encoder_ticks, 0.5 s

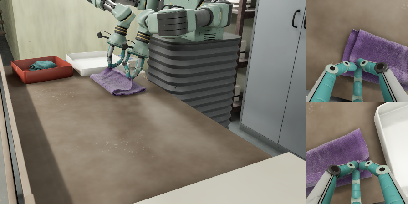R joints 102 30 -111 138 -143 94 43, 404 -112 74, 34 0 -94, -72 -64 -26, 4, tips 0 -6 147, 6 9 146, -13 4 145. L joints 90 29 -97 138 -152 113 32, 398 100 74, 34 1 -94, 73 -64 26, 3, tips 0 8 146, 0 -9 142, -12 -5 145. Torso joints 324. Base. Camera 920 1204 440, -46 -81 -37, -87 49 2
3203,2388,784,3614,426,3122,2540,4,0,-6,147,6,9,146,-13,4,145,3068,2384,942,3616,323,3331,2417,3,0,8,146,0,-9,142,-12,-5,145,324,0,0,2048

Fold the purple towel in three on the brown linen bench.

3164,2380,756,3620,364,3125,2566,6,0,12,136,-12,-7,131,7,-4,133,3035,2379,907,3621,270,3324,2439,3,0,-10,136,-8,5,134,8,4,133,324,0,0,2048
